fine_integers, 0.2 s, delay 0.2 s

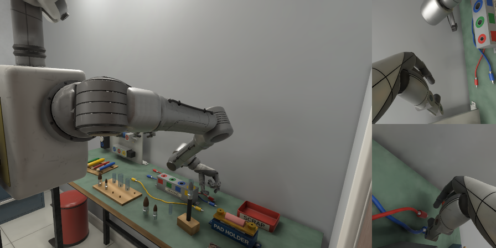R 670 -216 37, -26 -47 -84, 83 -55 5, 13, tips 16 30 122, 18 72 123, 7 47 80, -11 43 71. L 587 154 250, 51 54 -67, -72 69 0, 13, tips 16 -30 122, 18 -72 124, 7 -47 80, -11 -44 71. Base. Camera -172 -627 567, 80 56 -22, 58 -81 6
67033,-21599,3711,24314,12861,-6668,1302,1633,3012,12203,1765,7180,12336,675,4688,8047,-1072,4324,7149,58650,15410,25013,-9174,21529,4083,1335,1625,-2980,12230,1801,-7187,12371,682,-4682,8023,-1077,-4398,7130,0,0,0

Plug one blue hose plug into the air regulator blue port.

66912,-21544,2081,24310,13019,-6625,1304,1617,3019,12207,1750,7158,12314,681,4681,8049,-1070,4324,7159,58653,15416,25007,-9171,21524,4088,1334,1584,-2925,12227,1777,-7155,12375,701,-4693,8059,-1076,-4413,7143,-1,-14,-1
